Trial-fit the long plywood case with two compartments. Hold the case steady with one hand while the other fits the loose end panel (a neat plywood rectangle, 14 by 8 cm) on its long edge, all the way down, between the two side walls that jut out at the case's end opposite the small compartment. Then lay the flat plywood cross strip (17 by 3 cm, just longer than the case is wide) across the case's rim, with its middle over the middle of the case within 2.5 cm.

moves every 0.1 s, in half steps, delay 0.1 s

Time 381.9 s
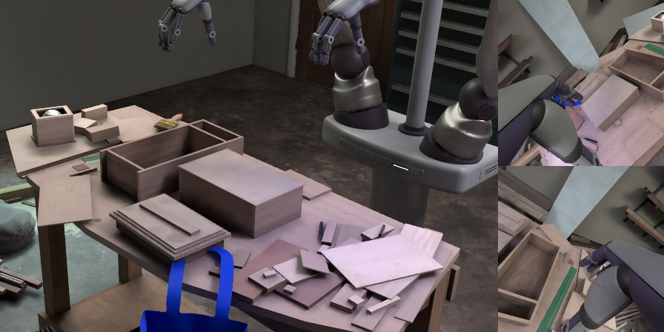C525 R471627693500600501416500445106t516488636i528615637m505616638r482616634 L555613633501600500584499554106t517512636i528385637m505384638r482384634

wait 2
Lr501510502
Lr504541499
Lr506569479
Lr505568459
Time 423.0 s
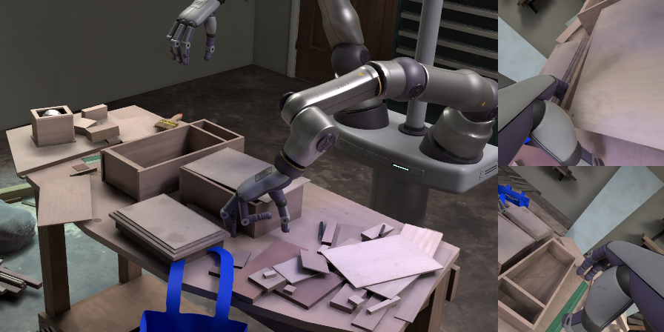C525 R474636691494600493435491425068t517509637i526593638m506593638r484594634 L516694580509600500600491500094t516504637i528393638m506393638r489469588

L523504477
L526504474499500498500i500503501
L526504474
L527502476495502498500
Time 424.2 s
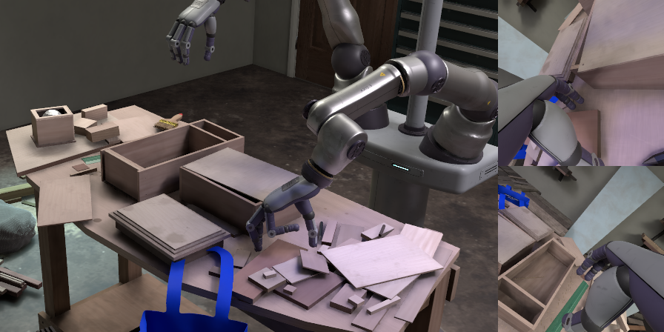C525 R474636691494600493435491425068t517509637i526593638m505593638r484594634 L529694567510599490599490498094t516504637i528393638m505393638r489469588

hold
hold
hold
Rt510492502i500502501m500512501r499511499
Rt509488501
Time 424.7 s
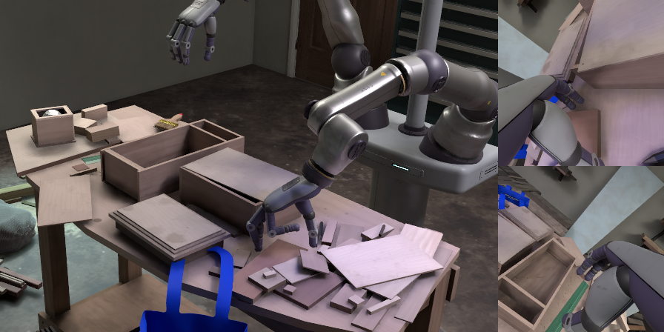C525 R474636691494600493435491425068t517509637i526593638m506594638r484594634 L529694567509599489600491498094t516504637i528393638m506393638r489469588

Rt509481498i500503501m500512500r499510499
Rt508478494i500504500m500509499r499506500
Rt508480493i500504500
Rt508484493i500504500r500503501
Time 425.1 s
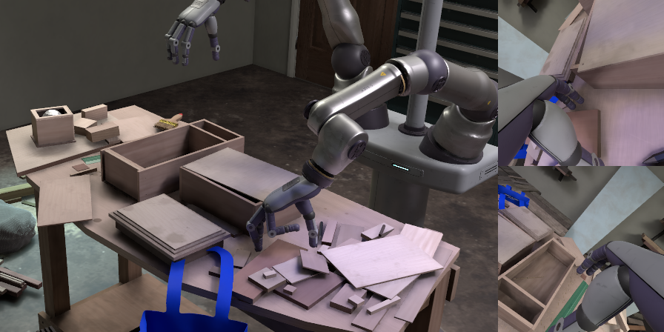C525 R474636691494600493435491425102t530485635i527598639m506609638r483607633 L529694567509599489600491498094t516504637i528393638m506393638r489469588

Rt506488494i500503500r500503500
Ri500503500r500504500
Rt504496498i500503500
Rt504497498i500503500
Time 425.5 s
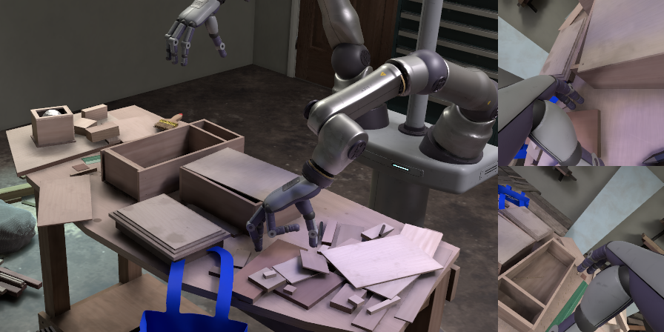C525 R474636691494600493435491425106t537471628i527602639m505611638r483611634 L529694567509599489600491498094t516504637i528393638m505393638r489469588

Rt506498498i500503500
Rt509498497i500503500
Ri500503500
Rt519514501i501511497m500504500
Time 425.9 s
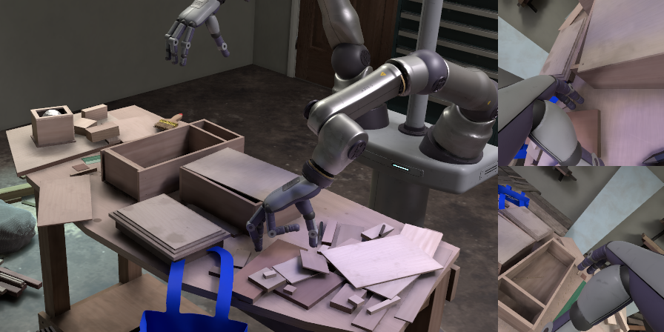C525 R474636691494600493435491425106t546469625i528606639m505611638r483612634 L529694567509599489600491498094t516504637i528393638m506393638r489469588

Rt541552496i503526490m500516498r499509498
Rt544598477i504537480m500541488r497526491
Rt506621458i505540471m500544482r496537482
Rt475593462m500537478r497531482
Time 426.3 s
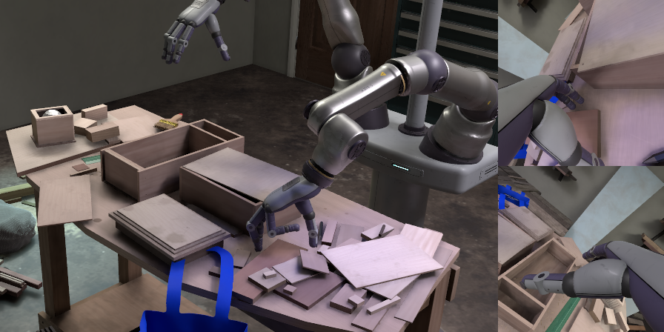C525 R474636691494600493435491425083t598541612i531639624m506641632r481630628 L529694567509599489600491498094t516504637i528393638m505393638r489469588

Rt466548481m500519485r498518487
Rt481515495i500501499m500507493r499511490
Rt492505499i499493507m500498501r499505494
Rt499500501i497473518m500485511r501495504
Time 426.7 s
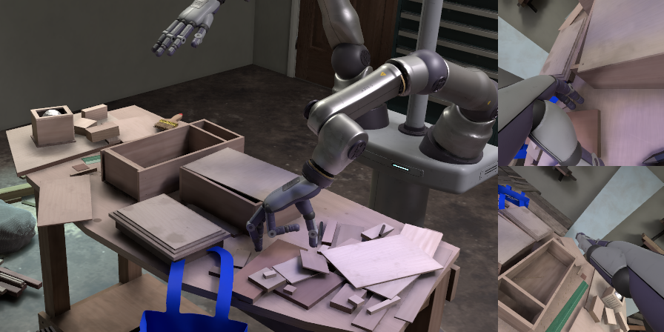C525 R474636691494600493435491425034t566611583i533657608m506667614r478657610 L529694567509599489600491498094t516504637i528393638m505393638r489469588

Rt502497503i496459518m500459520r503471517
Rt509493504i495455510m500452516r505452519
Rt506495501i497470502m500458507r504454511
Rt503498501m500476501r503467501
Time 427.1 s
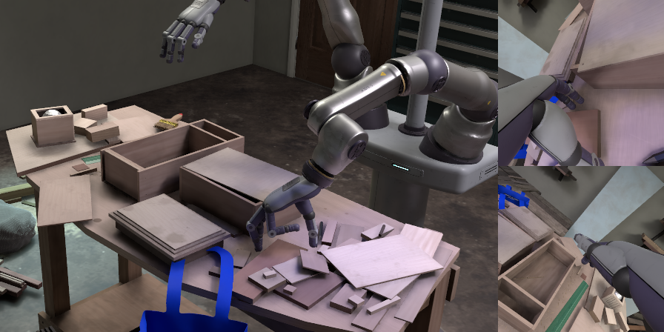C525 R474636691494600493435491425000t570608586i528610628m505622635r482620628 L529694567509599489600491498094t516504637i528393638m506393638r489469588

Rt500498501i499492498m500486499
hold
R500500496t500499501m500497499 L500496500
R504504479501502497500 L500480500
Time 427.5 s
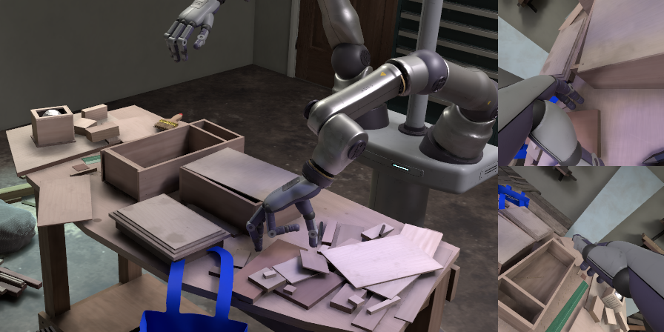C525 R474636691494600493435491425000t570606587i527598626m506603634r484597627 L529694567509599489600491498094t516504637i528393638m506393638r489469588

R506510458 L500460500
R508520432502504495500 L500442500500498500500
R512528410502506490500 L499434498500494500500
R513532401502508490500 L497448497502484504500
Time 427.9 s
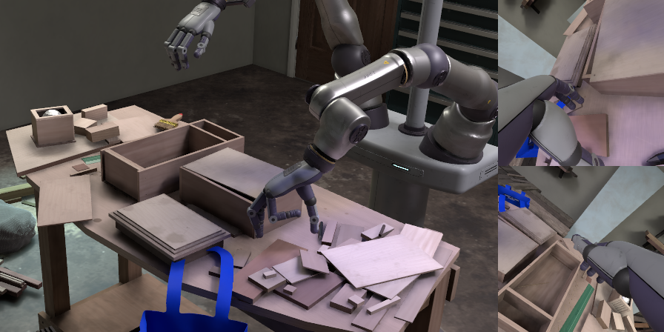C525 R476639679498600495432495426000t571605588i527598625m505603633r484597627 L529684567509599489600491500094t516504637i528393638m505393638r489469588

R512534400502508490500 L494468496504474505500
R514538399501506491500 L495484493504470505500
R514540403501506491500 L493492494502468506500
R514542403501506491500 L493492494502468506500
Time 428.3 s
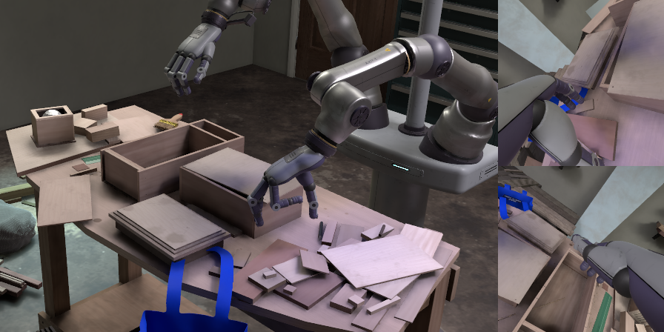C525 R480647657505600497428501430000t571605588i527598625m505603633r484597627 L528678566508599493598494519094t516504637i528393638m505393638r489469588

R512544404501506493500 L493492494502468504500
R512546404501506493500 L493492494502468504500
R511550407501506491500 L493494494502468506500
R511552411501508491500 L495492493502468506500
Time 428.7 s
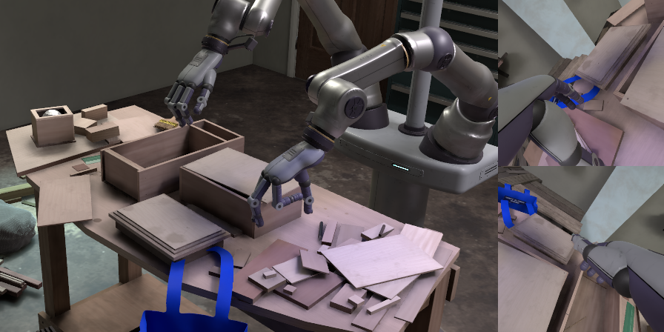C525 R483657636512599498425508434000t571605588i527598625m505603633r484597627 L526676565506600497590496542094t516504637i528393638m505393638r489469588

R512548415501506493500 L493492494502468506500
R510538435502504495500 L493494494502468506500
R506526456 L494494496502470506500
R503514477499502498500 L494492496502476506500
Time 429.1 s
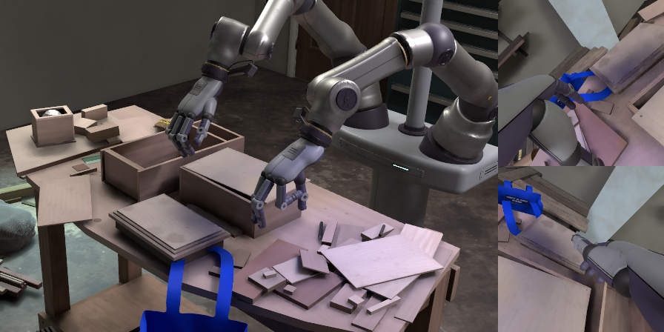C525 R485667620517598499423513437000t571605588i527598625m506603633r484597627 L525674563502600499578499563094t516504637i528393638m505393638r489469588

L497496497502482504500
L497498499
hold
hold
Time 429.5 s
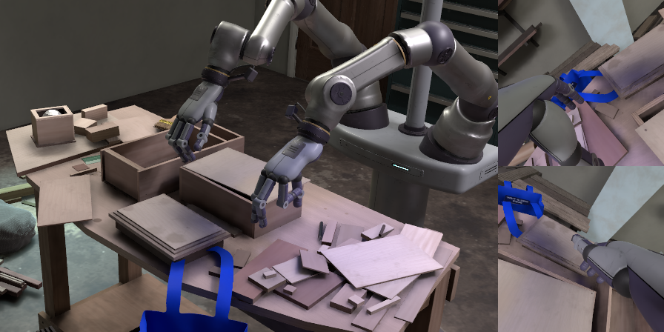C525 R486668618518598499423513438000t571605588i527598625m506603633r484597627 L524673563500600500570500571094t516504637i528393638m505393638r489469588

hold
R495520498500500496500 L500500500500498500500
R492542497499498492500
R492558497500498489500
R492562497500498489500
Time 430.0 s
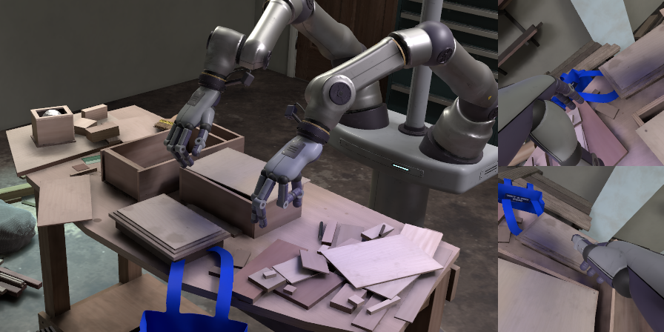C525 R485673617521598499424516437000t571605588i527598625m505603633r484597627 L524674563500600500570500572094t516504637i528393638m505393638r489469588

R493564499501498491500
R497554499501500493500
R500546500502500495500
R501540502500500496500
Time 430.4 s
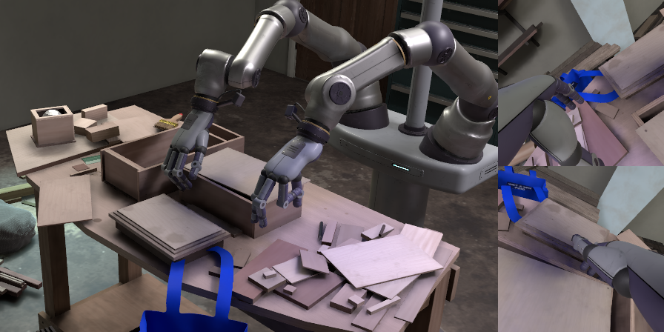C525 R484685617528596500426521437000t571605588i527598625m506603633r484597627 L524673563500600500570500572094t516504637i528393638m506393638r489469588

R501530502
R500522500
R500516500
R500514500
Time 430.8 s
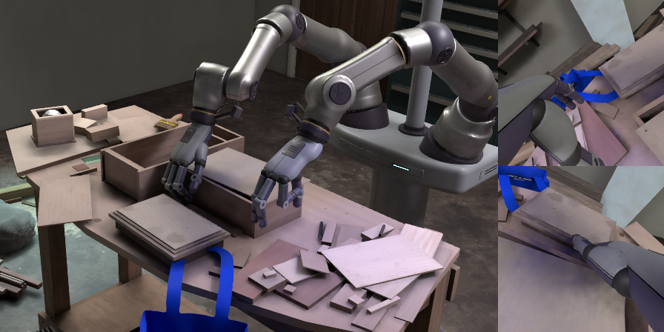C525 R484692617530595500426523437000t571605588i527598625m506603633r484597627 L524673563500600500570500572094t516504637i528393638m505393638r489469588

R500508500
hold
hold
R504500498m500502500
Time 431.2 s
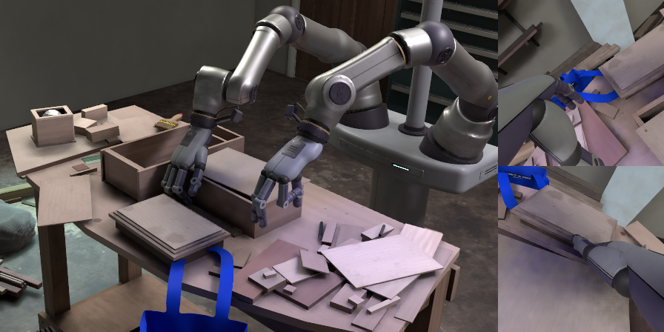C525 R484694617529596499426522437000t571605588i527598625m506601633r484597627 L524673563500600500570500572094t516504637i528393638m505393638r489469588

R508498494
R516498487
R520498481
R522498476
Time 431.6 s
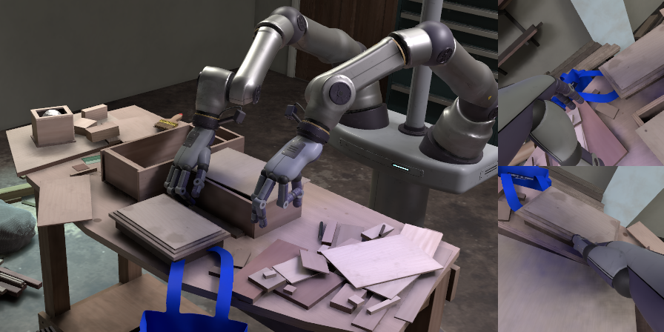C525 R487694615530596500426523437000t571605588i527598625m506603633r484597627 L524673563500600500570500572094t516504637i528393638m505393638r489469588

R524500475
R526500474m500499500
R524500475
R526500474
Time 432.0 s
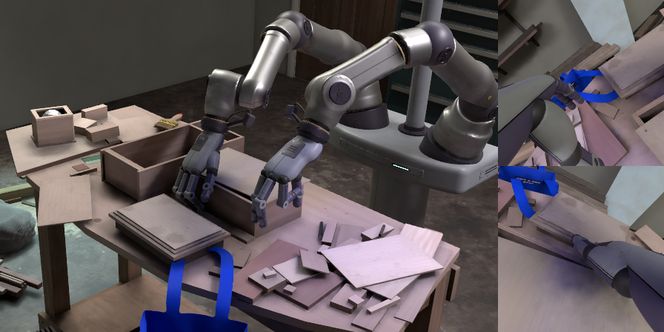C525 R492693610530596500426523437000t571605588i527598625m506603633r484597627 L524673563500600500570500572094t516504637i528393638m505393638r489469588

R524500475
R523500477
R518500482
R514500486
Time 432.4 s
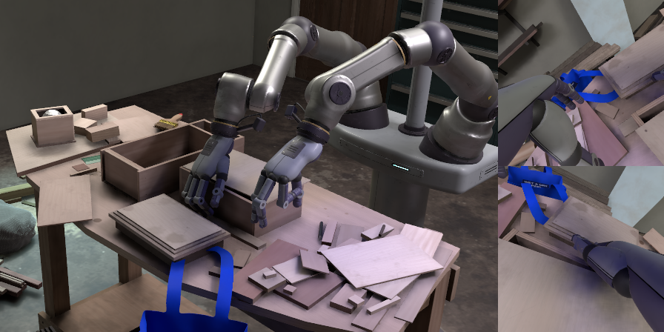C525 R497694605530596500426523437000t571605588i527598625m505603633r484597627 L524673563500600500570500572094t516504637i528393638m506393638r489469588

R510500487
hold
hold
R500500500
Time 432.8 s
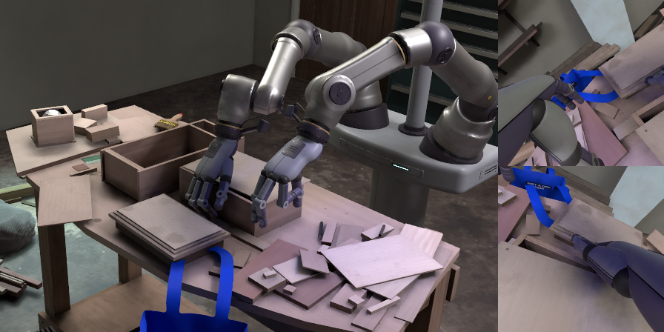C525 R499694602530596500426523437000t571605588i527598625m506602633r484597627 L524673563500600500570500572094t516504637i528393638m505393638r489469588

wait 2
Lt500501500i500499500m500506500
Lt500503500i500497500m500521497
Lt500506500i500494500m500547486
Lt500507499i500494499m500560466
Lm500543469
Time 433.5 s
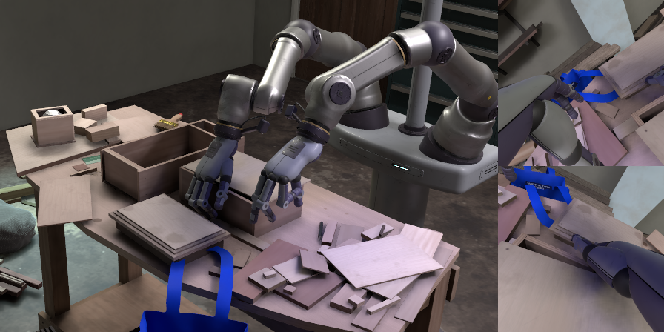C525 R499694603530596500426523437000t571605588i527598625m505602633r484597627 L524673563500600500570500572084t516509637i528388638m506429630r489469588

hold
Lm500506490
Lm500504494
R500496500 Lt500493501i500503501
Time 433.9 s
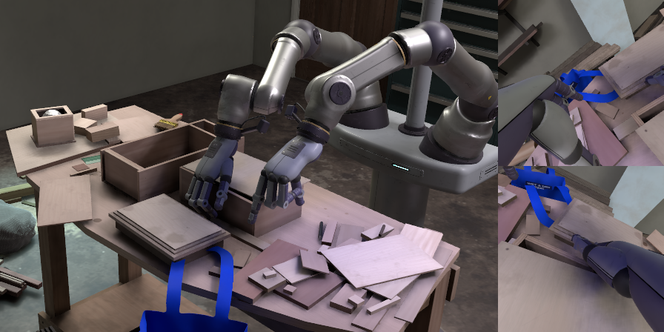C525 R499694603530596500426523437000t571605588i527598625m506602633r484597627 L524673563500600500570500572072t516512636i528386637m506462601r489469588

R495482504 Lt500488501i499508501
R492464506 Lt500485501i499511501
R488442507500500504500 Lt500488500i499511500
R489426509499500509500 Lt500491497i499510499
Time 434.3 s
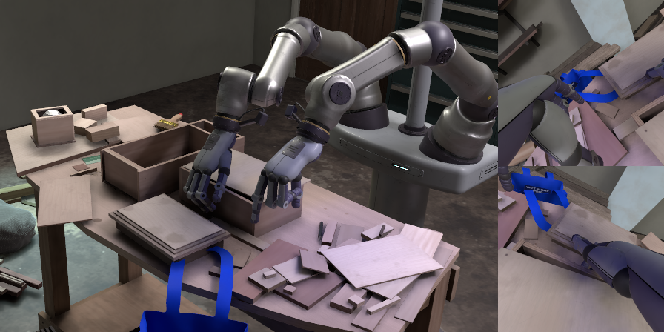C525 R498688603529596500426522437000t571605588i527598625m506602633r484597627 L524674563500600500570500572052t517498637i527395639m506464599r489469588

R486412519498502510500 Lt501490490i499510497
R482406529498502512500 Lt500486480i499511488
R477412549498502512500 Lt500489483i499513478
R474428567498500512500 Lt499490488i499511480
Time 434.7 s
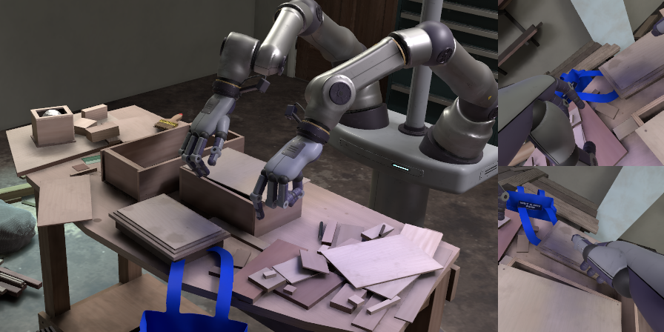C525 R494669608521598498424515437000t571605588i527598625m505602633r484597627 L524674563500600500570500572028t518482623i526410631m506464599r489469588

R471448586499498509500 L498504501t500497496i500509487
R469462597500498506500 L498508501t500497498i500503496
R466470601500498506500 L497514503i500503499
R467470603500496506500 L496518506501500502500t500497499i500503499m500500499r500501499
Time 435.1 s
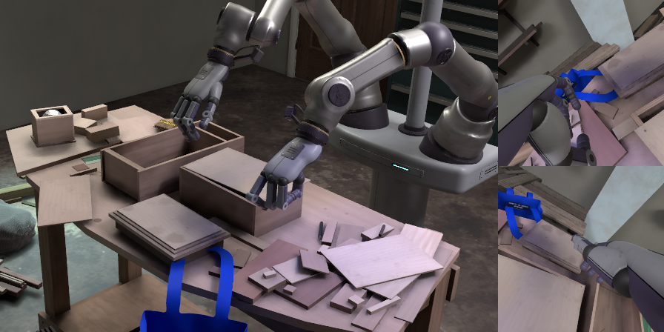C525 R487658627514599497423509436000t571605588i527598625m506602633r484597627 L523675563500600500570500572018t517476615i526420614m505464599r489469588

R467472603500496506500 L492524508t500499499i500502500m500500499r500500501
R468472600500498506500 L490526508501498502500t501496499i500504498m500501498r500501499
R468474600500498506500 L489530511503498501500t500501500i500499500m500500501r500500501
R469474602500498506500 L489532511503498501500t500501500
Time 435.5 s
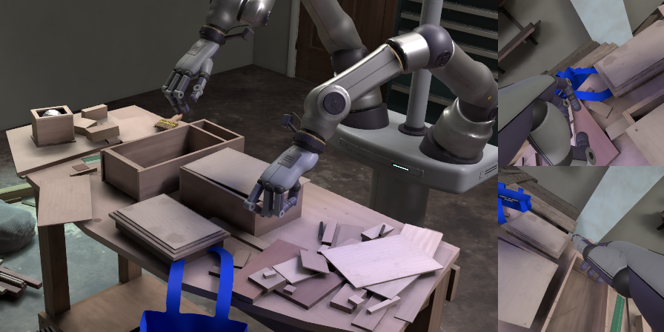C525 R479651650509600497425505435000t571605588i527598625m505602633r484597627 L522680565499600501569500572012t517473614i525424613m506464597r489470588

R467476603500498506500 L489534509501498502500i500498501m500499501
R467476603500498506500 L489534509502498504500
R466478601500496506500 L489532511
R467478603500496506500 L490526508
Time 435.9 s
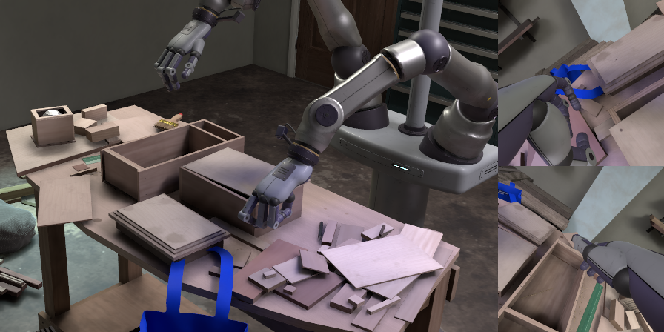C525 R471646673504600497426501433000t571605588i527598625m506602633r484597627 L519688567497600503568500573015t517475614i526422614m506463599r489470588

R467480603500498506500 L493522505501498502500
R468480600500498506500 L495518504
R469482602500498506500 L495512504
R469484597500498506500 L497508503
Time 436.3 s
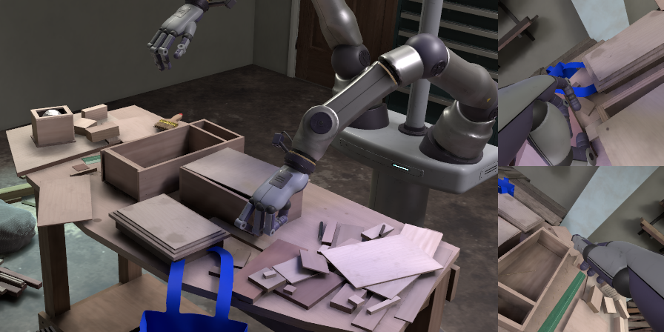C525 R464641695499600496427497431000t571605588i527598625m505602633r484597627 L518692569496600503568500574016t517475614i526422614m505463599r489470588

R475488575502498504500
R482490551502498504500
R491494525
L500500500
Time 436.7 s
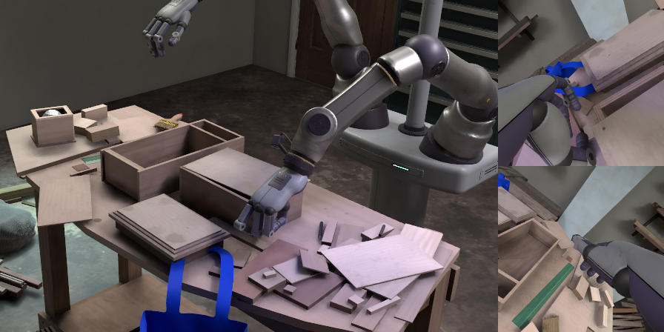C525 R459639710496600496428494430000t571605588i527598625m506602633r484597627 L518693569496600503568500574016t517475614i526422614m506463599r489470588

R500500500
hold
L500502500t500499499i500502500
L497514503502494499500t500497499i500503499m500501499r500500499
L493526505504490500500t500499499i500501500m500501500r500499500
L492532506503490501500m500500501r500499500
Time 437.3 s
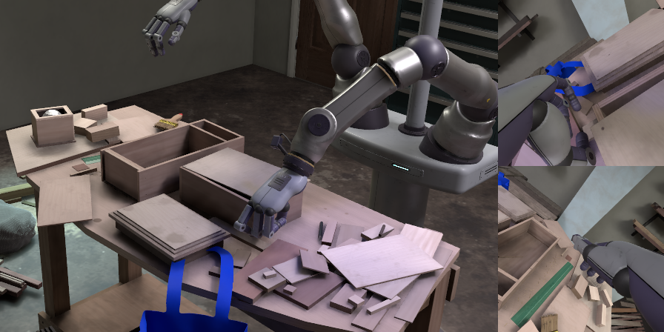C525 R459639710496600496428494430000t571605588i527598625m505602633r484597627 L517694569496600504566500575013t517474614i525424614m506464598r489470588

L495530504502490499500t500501500m500500501r500500501
L497524503
L497518503r500501500
L499516503
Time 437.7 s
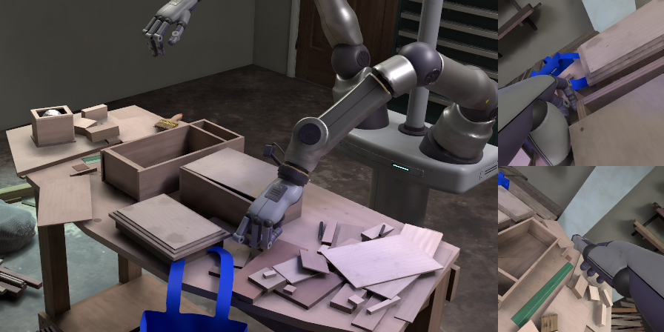C525 R459639710496600496428494430000t571605588i527598625m505602633r484597627 L516700571496600505561498579013t517473614i525424614m506464599r489469589

L500512500
L499506498
L500504500
hold
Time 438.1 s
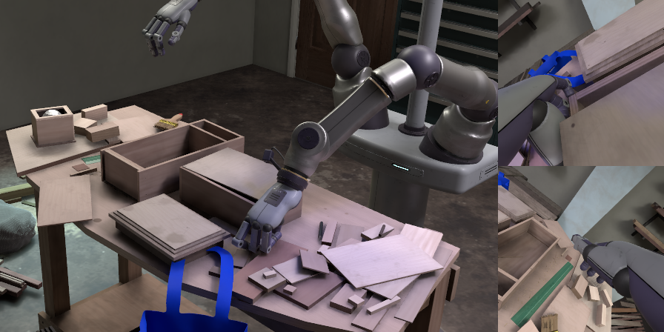C525 R459639710496600496428494430000t571605588i527598625m506602633r484597627 L516703571496600505561498579013t517473614i525424614m506464599r489470588

hold
L500502500t500498499i500503500
Lt500495499i500505500
hold
Lt500496500i500504501
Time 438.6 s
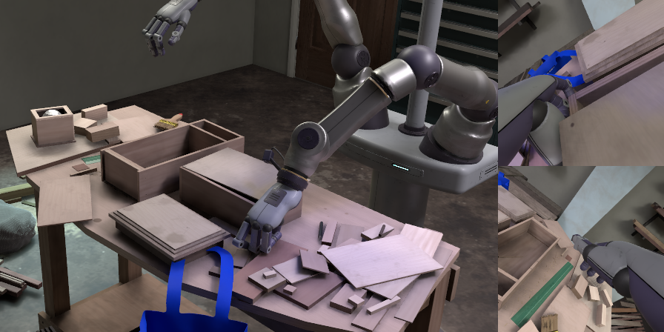C525 R459639710496600496428494430000t571605588i527598625m505602633r484597627 L516703571496600505561498579008t517470613i525427614m505464599r489470588

L500500500i500504500
Lt500501500i500500501
Li500501499m500500498r500500498
Lt500499499i500502498m500502495r500502495
Li500502499m500502495
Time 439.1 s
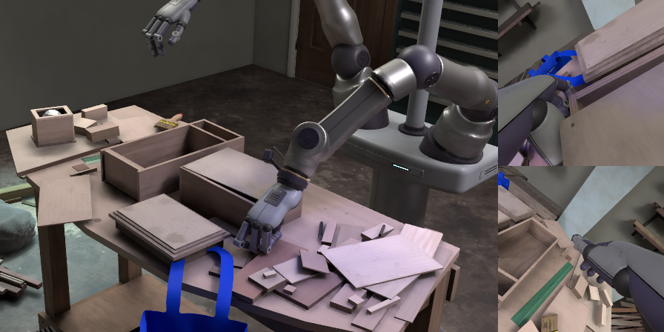C525 R459639710496600496428494430000t571605588i527598625m506602633r484597627 L516703571496600505561498579006t517470613i525429614m506464598r489470587

Lt501497499i500503499m500502495r500501495
Lm500502495r500501495
Lm500502495r500501495
Lt500498499m500501497
